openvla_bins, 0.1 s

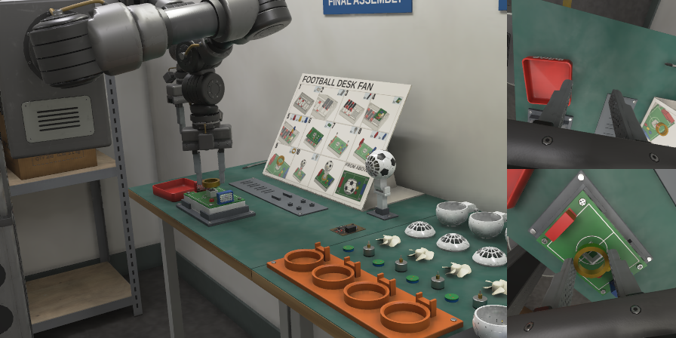R -99 21 1476, 7 97 25, 100 -6 -2, 41. L -161 -108 1698, 7 97 25, 87 -18 47, 46. Base. Camera 469, -6 -97 -25

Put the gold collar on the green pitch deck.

128 128 128 128 128 128 86 128 128 128 128 128 128 107 128 128 128
